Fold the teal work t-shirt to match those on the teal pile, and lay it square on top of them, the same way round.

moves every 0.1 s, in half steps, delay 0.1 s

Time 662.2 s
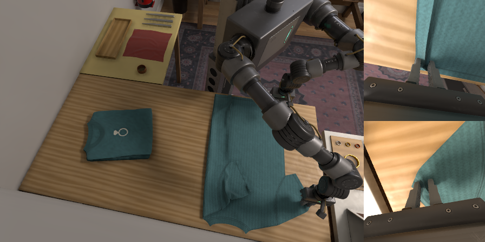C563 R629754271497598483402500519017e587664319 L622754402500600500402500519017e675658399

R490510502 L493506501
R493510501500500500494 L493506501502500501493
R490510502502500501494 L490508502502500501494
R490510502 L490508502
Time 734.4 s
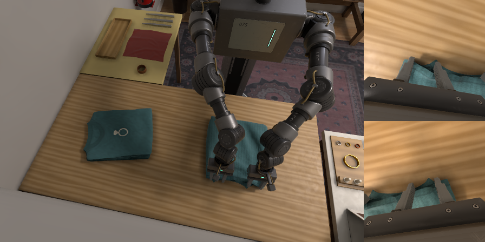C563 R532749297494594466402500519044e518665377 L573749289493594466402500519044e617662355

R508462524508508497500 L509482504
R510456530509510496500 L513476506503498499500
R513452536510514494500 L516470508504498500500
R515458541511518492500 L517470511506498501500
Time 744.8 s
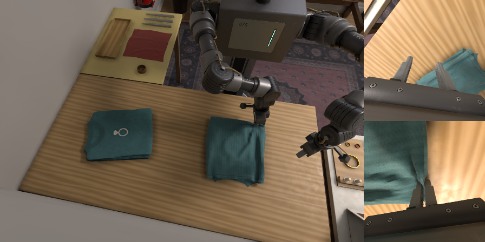C563 R589751370509599488509511599006e527662378 L621714318500600501409500459051e663629360

R471502539501482503500
R471502537502482501500
R469504536502482501500
R467504535499480502500
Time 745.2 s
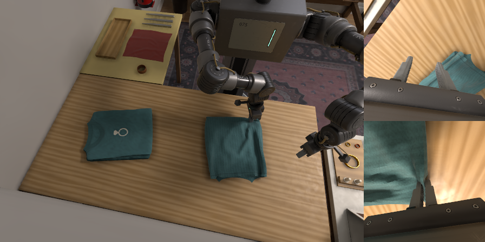C563 R583751378509599490496511599006e522661377 L621714318500600501409500459051e663629360

R468504533499482502500
R468502533501482503500
R464502531501482503500
R462502530501480503500e475484501
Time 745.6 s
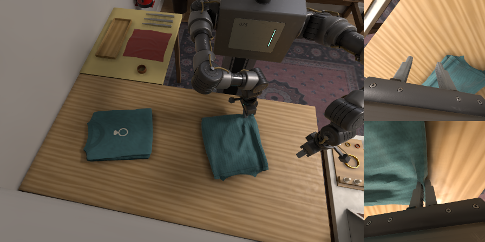C563 R577751384509599490483511598006e517661377 L621714318500600501409500459051e663629360

R462504530502480501500e472486502
R463504529502482501500
R462502528500482500500
R459502524499482502500
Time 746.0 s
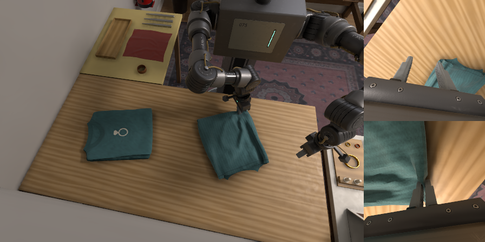C563 R570751389510599492472511595006e511660377 L621714318500600501409500459051e663630360

R459504524499480502500
R460504522501482503500
R462502522501484503500
R465502516499484502500
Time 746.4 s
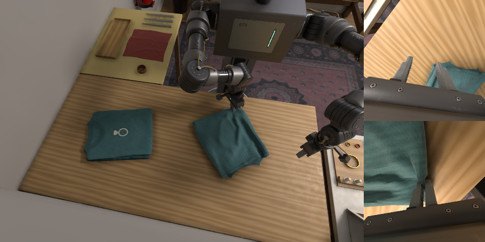C563 R561751395510599493458511590006e504660378 L621714318500600501409500459051e663630360

R469502513500486500500
R474504512500490500500
R480504508500492500500
R486502506499494502500
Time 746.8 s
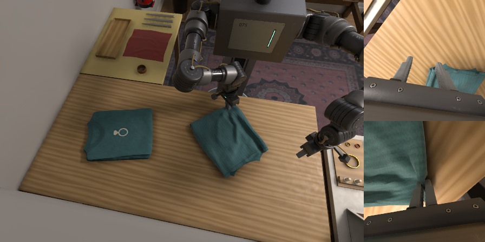C563 R555751397510599493450511586006e498660379 L621714318500600501409500459051e663630360

hold
R496502503502498501500
hold
hold
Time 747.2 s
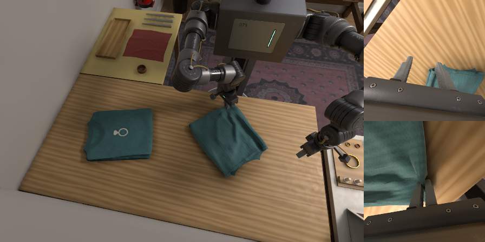C563 R554751398510599494448511585006e496660379 L621714318500600501409500459051e663630360

hold
hold
hold
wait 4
R495502502500498500500
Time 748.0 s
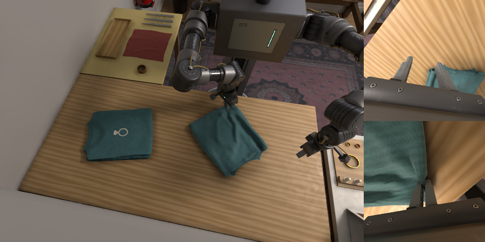C563 R553751398510599494448511585006e496660379 L621714318500600501409500459051e663630360

R489500504500496500500
R481500506499492502500
R478500509499490502500
R471502508499488502500
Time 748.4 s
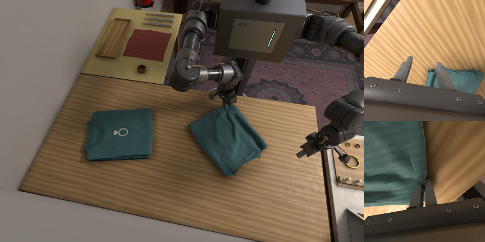C563 R551751399510599494445511583006e494660380 L621714318500600501409500459051e663630360

R466502510500486500490
R462504510500484500500
R456504512499482502500e457486514
R453504510499482502500
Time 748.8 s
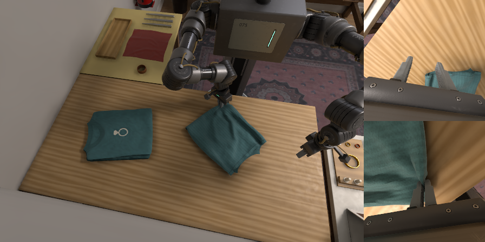C563 R544751401510599494437511577004e487660381 L621714318500600501409500459051e663630360

R454502508499482502500
R453500505499482502500
R453502505499480502500
R452504503499480502500
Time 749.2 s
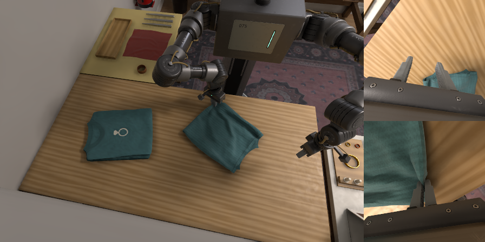C563 R535751402510599495428511568004e477660385 L621714318500600501409500459051e663630360

R453504501500480500500
R453502501500482500500
R453502499499482502500
R453502496499482502500
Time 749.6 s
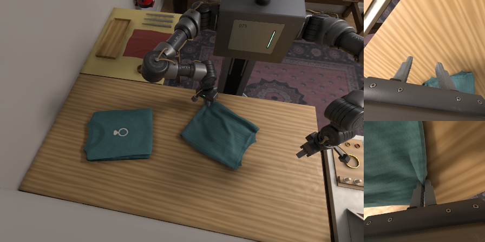C563 R525751402510599496419511558004e465661392 L621714318500600501409500459051e663630360

R453502495499480502500e450484538
R453502492499482502500
R453504492499482502500
R454504493499482502500
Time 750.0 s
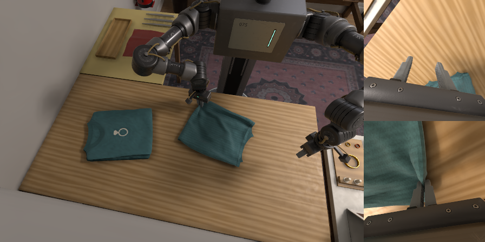C563 R516751401510599496412510547004e455660399 L621714318500600501409500459051e663629360

R456502489497480501500
R459502488497482501500
R463502488500484500500
R470502489500488500500
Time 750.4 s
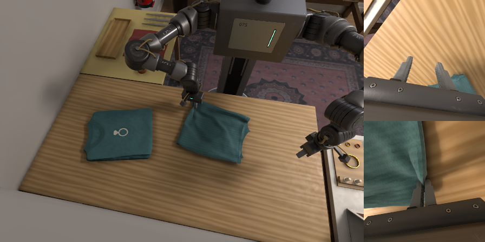C563 R507751399510599496407510535004e446660408 L621714318500600501409500459051e663629360

R474502489500490500500
R479504492497492501500
R485502495499492502500
R490502497
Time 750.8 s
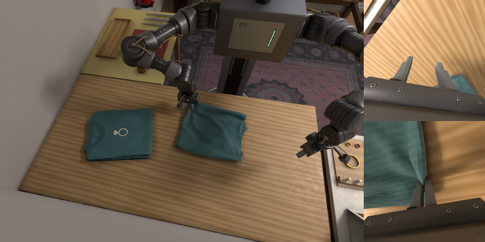C563 R503751397510599496405511529004e442660412 L621714318500600501409500459051e663629360

R496502498500498500500
hold
hold
hold
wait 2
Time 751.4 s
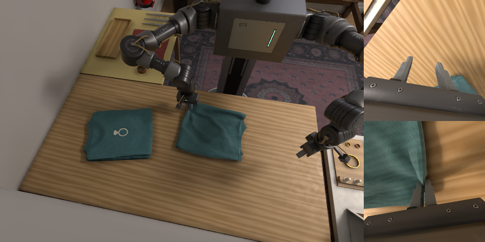C563 R502751397510599497404510527004e441660413 L621714318500600501409500459051e663629360

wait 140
R501502498 B500500499
L496502500 B500500497
R501502498 L494502499 B500500495
R501504498500498500500 L492502498500502500500 B500500494
R504504497 L492502498 B500500493
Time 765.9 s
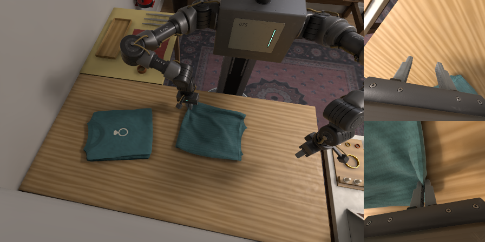C563 R502751397510599497405510528004e441660414 L620714318500600501408500460051e661629359

R507502495500498500500 L494502499 B500500492
R508502493500498500500 L494502499 B500500491
R507502490500496500500 L494502499500502500500 B500500490
R510504489500496500500 L493502501 B500500489
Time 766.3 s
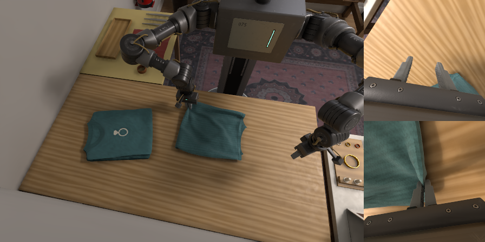C563 R501751398510599497405510529004e440660416 L615714316500600501407500463051e658629357

R510502489500496500500 L491502500 B500500487
R513502488500494500500 L492502498 B500500486
R513502487500494500500 L494502499500502500500 B500500485
R514504485500494500500 L496502500 B500500484
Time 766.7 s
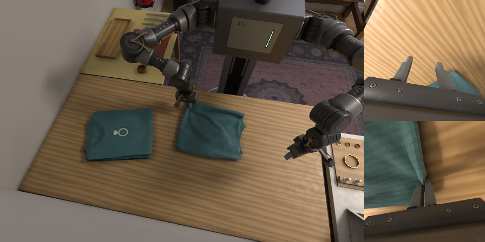C563 R500751398510599497405511530004e440660418 L607714315500600501406500467051e652630354

R515502483500494500500 L496502500 B500500483
R518502482500494500500e518484478 L494502499 B500500482
R519502480500494500500 L493502501 B500500481
R520502479500492500500 L493502501500502500500 B500500481
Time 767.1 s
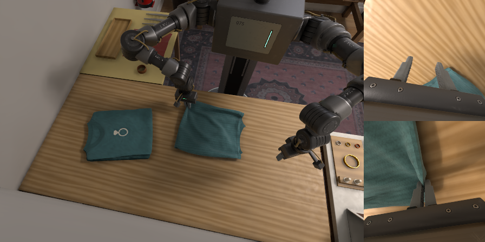C563 R500751399510599497405511530004e441659421 L598714314500600501404500473051e645630351

R520502479500492500500 L496502500 B500500480
R521502477500492500500 L496502500 B500500479
R522504478500492500500 L496502500 B500500478
R523504476500490500500 L495502502 B500500478
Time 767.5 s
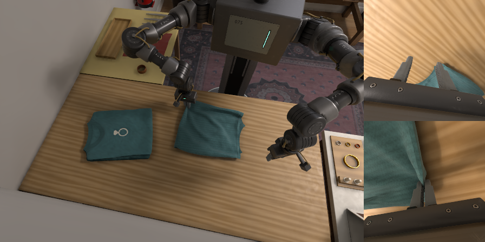C563 R499751399510599497406510531004e441659425 L588714313500600501402500479051e636630347

R524502474500490500500 L496502500 B500500476
R524502474500490500500 L496502500 B500500476
R524502474499490502500 L496502500500502500500 B500500476
R527502473499490502500 B500500476
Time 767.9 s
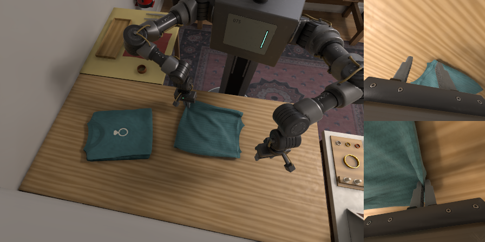C563 R499751400510599497406511531004e443659429 L577714313500600501401500485051e626630344

R528502471500490500500 B500500475
R528502471500490500500 L497500501 B500500474
R526502470500490500500 B500500474
R526502470500490500500 B500500474
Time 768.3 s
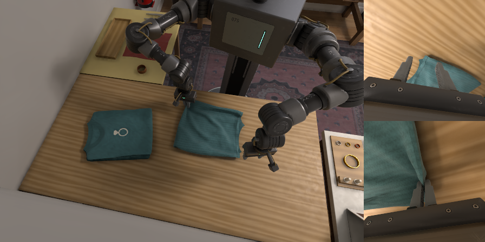C563 R498751400510599497406510532004e445659432 L563714314500600501400500494051e616630341

R529502470500490500500 B500500474
R529502470500490500500 B500500475
R529502470500488500500 B500500474
R529502470498488499500 B500500474
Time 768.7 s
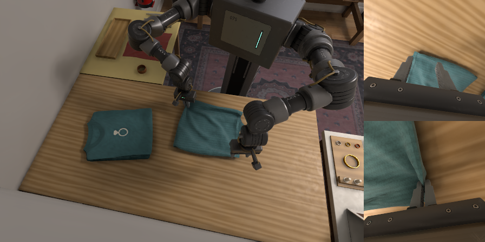C563 R498751400510599497406510532004e447659436 L551714316501600501400501502051e605630339

R529502470498488499500e529486470 B500500474
R529502470500490500500 B500500475
R529502470500490500500 B500500475
R529504470500490500500 L503504499 B500500475
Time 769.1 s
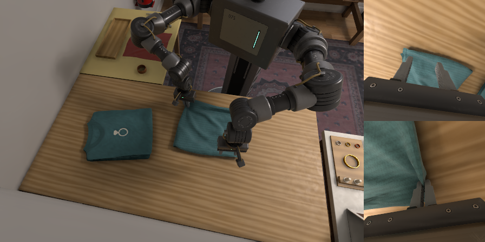C563 R498751401510599497406511532004e450658440 L539714319501600500400501509051e595629338

R529502470500490500500 B500500475
R528502471500490500500 B500500476
R526502470499490502500 L502502501 B500500477
R526502470499488502500 L504500500 B500500477
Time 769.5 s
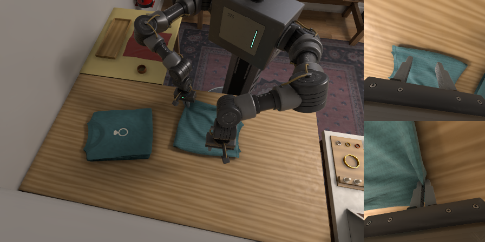C563 R498751400510599497406510532004e453659443 L529714322501600501401501515051e585630337

R528502471500490500500 B500500478
R525502472498490499500 L503502499 B500500478
R524502474498490499500 L503502499500498500500 B500500479
R524502474500490500500 L504502497 B500500480
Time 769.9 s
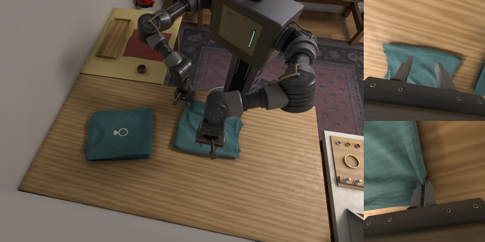C563 R498751400510599497406510532004e456659446 L518714327501600500403500523051e577629337

R524502474500492500500 L505502498 B500500481
R524502474500492500500 L505502498 B500500482
R523502476500492500500 L505502498 B500500483
R522502478500492500500 L504502497 B500500484
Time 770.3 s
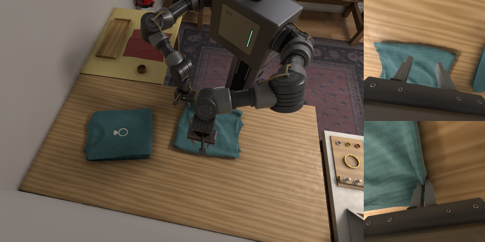C563 R499751400510599497406510531004e459659448 L511714330501600500404500527051e569630337

R519502480500492500500 L505502498500498500500 B500500484
R516502481500494500500 L505502498 B500500486
R516502481500494500500 L505502498 B500500487
R518502482500494500500 L505502498 B500500488
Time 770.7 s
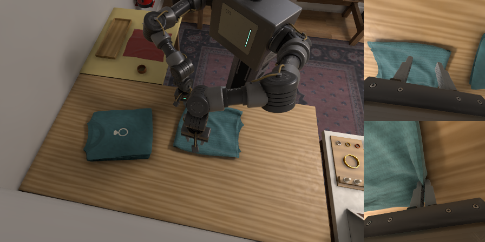C563 R499751399510599497405510531004e462659449 L505714333501600500405500531051e564630337

R515504483498494499500 L506502496 B500500489
R514504485498494499500 L506502496500498500500 B500500490
R512502486500494500500 L506502496 B500500492
R513502488 L505502498 B500500493
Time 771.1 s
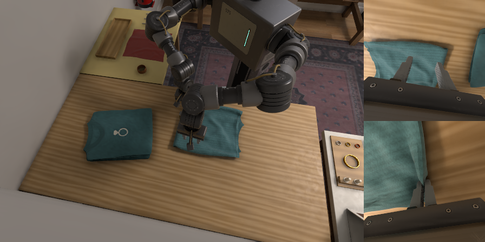C563 R500751399510599497405511530004e464659450 L502714335501600500406500534051e561630338

R512502490499496502500 L506502496500498500500 B500500494
R509502491 L506502496 B500500495
R506502492500496500500 L506502496 B500500497
R505502494 L506502496
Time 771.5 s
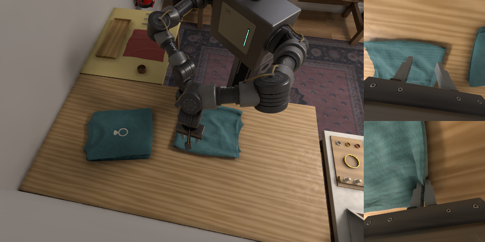C563 R500751398509599497405510529004e466659450 L500714336501600501406500534051e559630337

R505502494 L506502496500498500500
R504502496 L506502496
L505502498
R501504498498498499500
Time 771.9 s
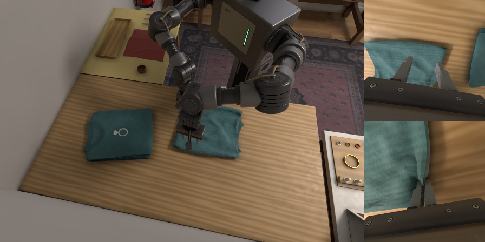C563 R501751397510599497405510529004e468659449 L501714335501600500406500533051e560630337

hold
R500502500
hold
hold
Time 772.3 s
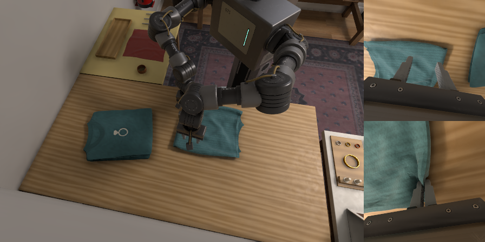C563 R501751397510599497405511528004e467659449 L501714335501600500406500533051e560630336

hold
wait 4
L487512512499496497500
L472524524497492492500
L456542539496490489500
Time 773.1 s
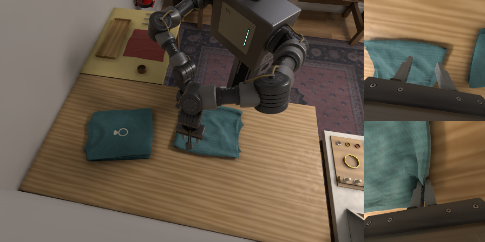C563 R501751397510599497405511528004e467659449 L501715335501600500405501532051e559630337

L447554543495488488500
L452566543496490491500
L460572536496492494500
L471576526
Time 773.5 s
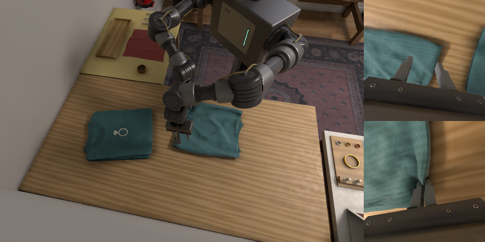C563 R501751397510599497405511528004e467659449 L490726344509600498404510525051e544637346

L478580518
L486572511500500500500
L492558507
L496532504
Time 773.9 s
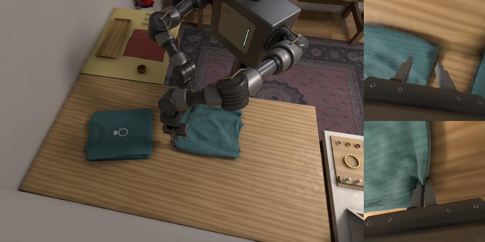C563 R501751397510599497405511528004e467659449 L486741348510599498403511523051e536648350

hold
hold
hold
hold
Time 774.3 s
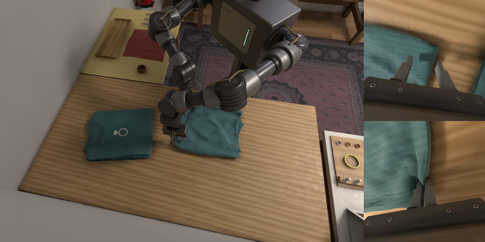C563 R501751397510599497405511528004e467659449 L486743348510599498403510524051e535651351

L500502500
L500506500
L500512500
L500516500
L498514499
L497514501
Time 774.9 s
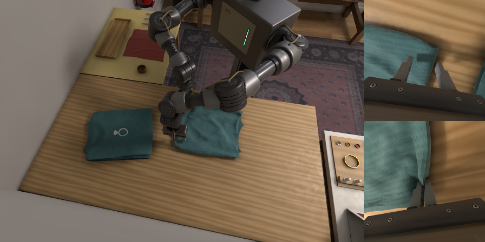C563 R501751397510599497405511528004e467659449 L486745348510599498403510524051e535652351

L497514501
L499514502
L500514500
L500516500
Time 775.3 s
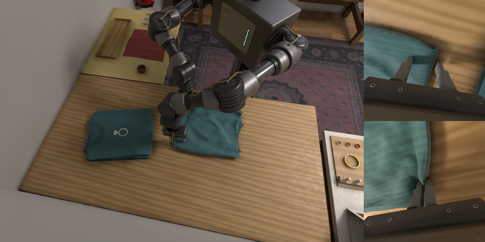C563 R501751397510599497405511528004e467659449 L485747348510599498403510524051e535654351

L500514500
L500514500
L500514500
L500516500
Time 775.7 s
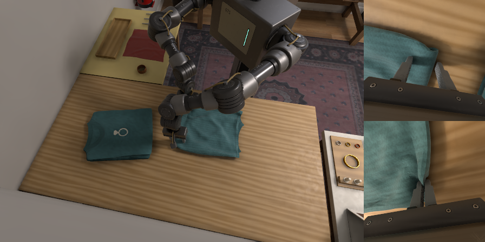C563 R501751397510599497405511528004e467659449 L486750348510599498403510523051e534655352

L500514500
L500514500
L500514500
L500516500
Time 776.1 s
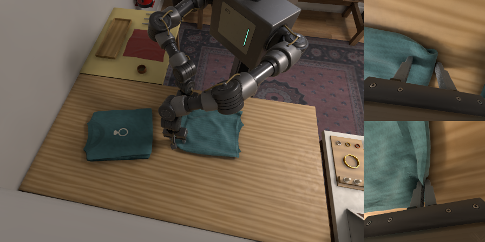C563 R501751397510599497405511528004e467659449 L486752348510599498403511523051e534657352

L500516500
L500502500
L500500500
hold
